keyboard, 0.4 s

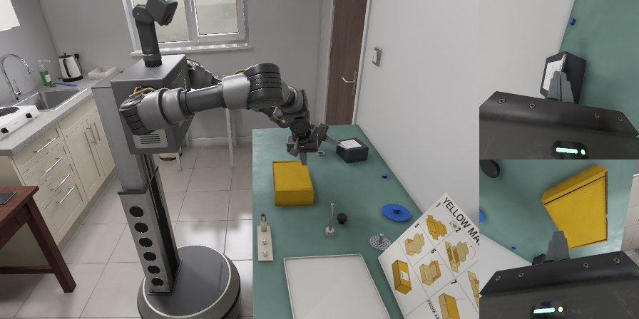R 212 636 1054, 15 96 25, -96 8 25, 0. L 442 739 1387, 87 34 -36, -40 91 -8, 0. Base. Camera 829, -3 50 87, 100 7 0

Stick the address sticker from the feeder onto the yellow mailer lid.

L> a2 r11 w1 x1
